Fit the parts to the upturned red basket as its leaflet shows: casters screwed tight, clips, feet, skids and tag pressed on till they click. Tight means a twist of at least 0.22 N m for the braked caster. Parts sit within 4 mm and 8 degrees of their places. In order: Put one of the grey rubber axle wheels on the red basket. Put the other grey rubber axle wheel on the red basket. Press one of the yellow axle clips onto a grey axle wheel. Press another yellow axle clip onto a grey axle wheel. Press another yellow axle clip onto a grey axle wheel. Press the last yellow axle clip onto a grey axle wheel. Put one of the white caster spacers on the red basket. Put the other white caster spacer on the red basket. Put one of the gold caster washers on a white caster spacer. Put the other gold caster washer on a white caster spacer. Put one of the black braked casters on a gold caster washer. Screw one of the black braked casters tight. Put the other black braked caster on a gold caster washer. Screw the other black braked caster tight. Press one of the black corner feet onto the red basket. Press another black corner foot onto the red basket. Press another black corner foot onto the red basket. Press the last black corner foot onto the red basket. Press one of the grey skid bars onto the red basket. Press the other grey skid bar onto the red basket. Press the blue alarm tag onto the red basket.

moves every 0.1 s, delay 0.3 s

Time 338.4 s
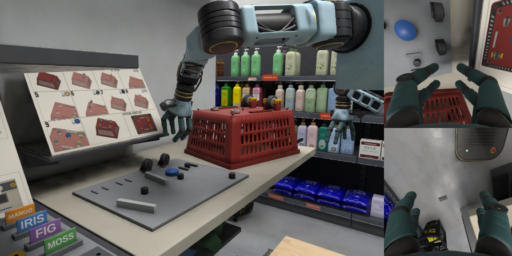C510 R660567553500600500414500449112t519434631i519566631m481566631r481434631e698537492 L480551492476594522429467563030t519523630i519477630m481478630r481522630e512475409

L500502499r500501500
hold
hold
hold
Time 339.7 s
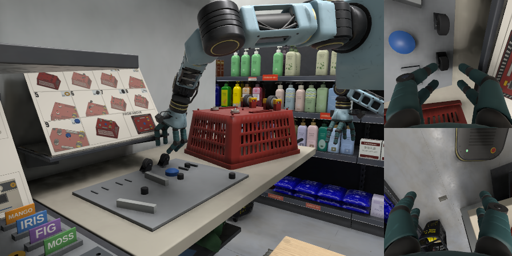C510 R660567553500600500414500449112t519434631i519566631m481566631r481434631e698537492 L476558488472593522427464559037t519527631i519474631m481474631r481526631e512476409

L501511500
L501518500
L501520500
L501520499500500500500
L501519499
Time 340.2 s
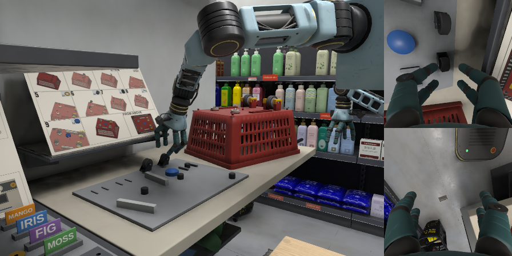C510 R660567553500600500414500449112t519434631i519566631m481566631r481434631e698537492 L476560489472593522427464559037t519527631i519474631m481474631r481526631e512476410

L501517499
L501514499
hold
L501503499
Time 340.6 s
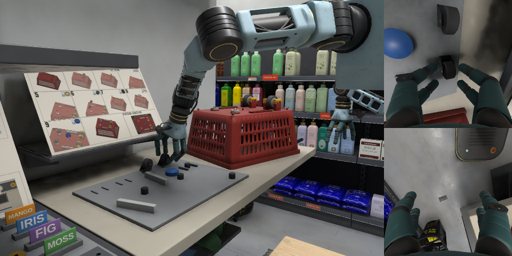C510 R660567553500600500414500449112t519434631i519566631m481566631r481434631e698537492 L476568488472594522427465559037t519527631i519474631m481474631r481526631e512478412

hold
L501500500t500494500i500506500m500506500r500494500
Lt500488500i500512500m500512500r500488500
Lt500488500i500512500r500488500
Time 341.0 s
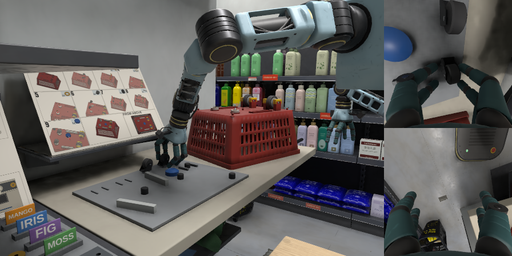C510 R660567553500600500414500449112t519434631i519566631m481566631r481434631e698537492 L476570488472594522427465559037t519527631i519474631m481474631r481526631e512479414

Lt500499499i500503499m500503499r500497499
Lt500490495i500516492m500514493r500486493
Lt500479489i500532481m500527483r500473483
Lt500472486i500538475m500534477r500465477
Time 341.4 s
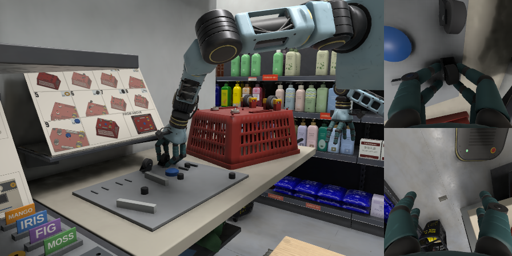C510 R660567553500600500414500449112t519434631i519566631m481566631r481434631e698537492 L475571489472594522427465559024t519520632i519481632m481484631r481517631e512479414

Lt500474487i500536477m500524483r500475483
Lt500472486i500539474m500525483r500475483
hold
hold
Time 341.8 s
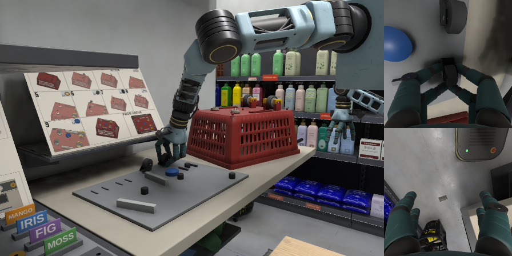C510 R660567553500600500414500449112t519434631i519566631m481566631r481434631e698537492 L476571488472594522427465559020t519519629i519483630m481495625r481505625e512479414

L501494500
L502487500
L504475501500499500500
L509466503500497500500
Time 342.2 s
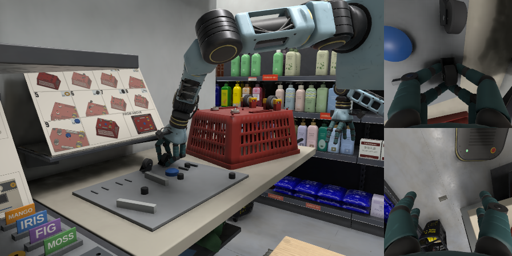C510 R660567553500600500414500449112t519434631i519566631m481566631r481434631e698537492 L476571488472594522427465559019t519518629i519483630m481495625r481505625e512479414

L517454508499491499500
L525445512499484498500
L532438517498478497500
L536436519498473497500
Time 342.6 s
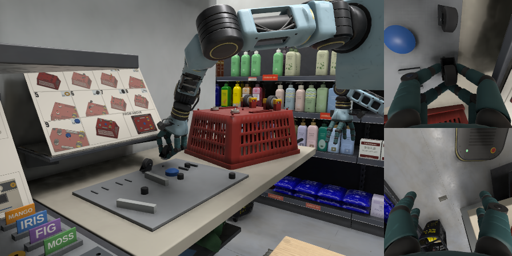C510 R660567553500600500414500449112t519434631i519566631m481566631r481434631e698537492 L477562489472594521426465557019t519518629i519483630m481495625r481505625e512477411

L538437520498470496500e494487525
L538441521498469496500e493486532
L538449521498471496500e496486536
L539459522499474496500
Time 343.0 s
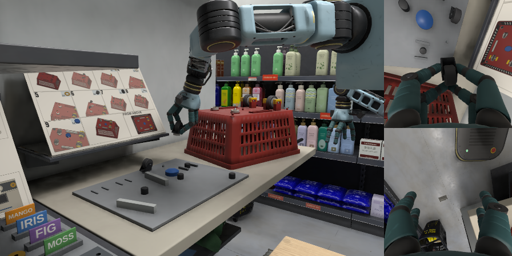C510 R660567553500600500414500449112t519434631i519566631m481566631r481434631e698537492 L488541494470595512412468535019t519518629i519483630m481495625r481505625e512474412

L545467525499473496500
L553473529499472496500
L561476532500471496500
L564478533500472496500
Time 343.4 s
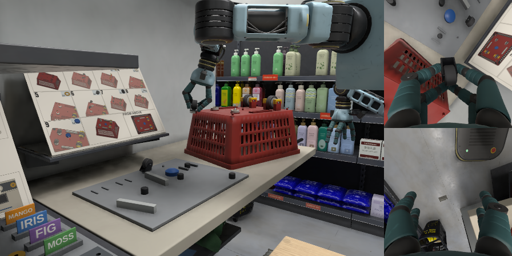C510 R660567553500600500414500449112t519434631i519566631m481566631r481434631e698537492 L501524502472596502404472504019t519518629i519483630m481495625r481505625e510470423

L560481531501477497500
L552485527501482497500e513490544
L539493520e511494532
L526498513
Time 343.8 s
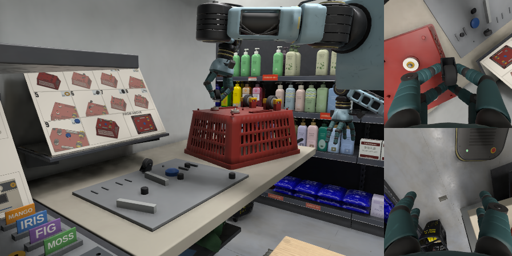C510 R660567553500600500414500449112t519434631i519566631m481566631r481434631e698537492 L521516512477597493407476471019t519518629i519483630m481495625r481505625e511467440

L514501506500499499500
hold
hold
Lt500474488i500540473
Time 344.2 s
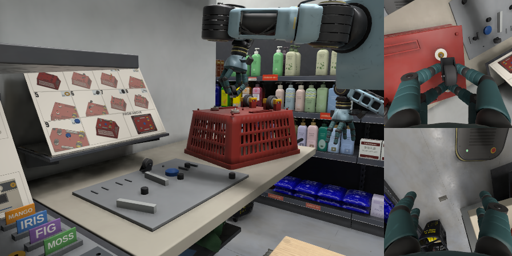C510 R660567553500600500414500449112t519434631i519566631m481566631r481434631e698537492 L534514519480598491411478460019t519518629i519483630m481495625r481505625e515465453

hold
hold
hold
L500500498
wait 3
